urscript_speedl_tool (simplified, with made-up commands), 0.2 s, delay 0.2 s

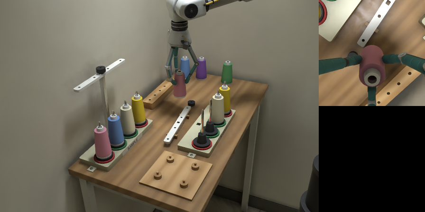R 56 579 1205, 0 100 1, -95 -1 30, 38, tips 0 -25 199, 22 13 199, -22 13 199. Base. Camera 714, -2 50 87, 100 4 0

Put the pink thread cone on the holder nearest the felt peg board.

speedl(in_tool([0.180, -0.107, -0.098, 0.00, 0.00, 0.00]), a=5)
rq_move(221)
set_thumb([0.000, 0.000, 0.000])
set_index([0.000, 0.000, 0.000])
set_middle([0.000, 0.000, 0.000])
set_base([0.000, 0.000, 0.00])
